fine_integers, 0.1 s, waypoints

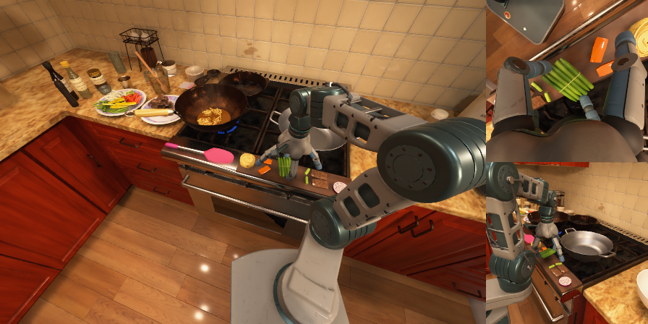R 435 -13 990, 0 0 -100, 100 -10 0, 81, tips 0 -49 157, 107 0 151, 0 51 157, -107 0 151. Base. Camera 16 161 1529, 63 -2 -78, -3 -100 0
43474,-1253,98994,23254,21122,46,8145,0,-4900,15686,10703,0,15096,0,5144,15742,-10712,0,15058,0,0,0

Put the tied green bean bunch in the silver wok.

43504,-1237,99370,23348,20995,35,6666,0,-4545,15619,10631,0,15074,0,4444,15642,-10662,0,15046,26,0,-8
